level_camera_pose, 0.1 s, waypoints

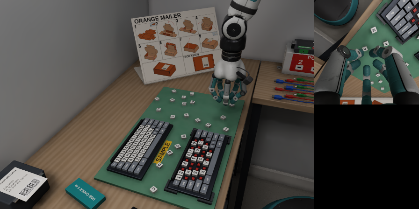R 217 516 801, 0 100 0, -83 0 56, 29, tips 0 -22 147, 21 -7 146, 13 18 146, -13 18 146, -21 -7 146. Camera 625, -2 55 83, 100 4 0
R554629450500600500417500556029t500500500i500500500m500500500r500500500l500500500

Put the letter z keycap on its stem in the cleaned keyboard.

R561637462500600500434500575029i501500500
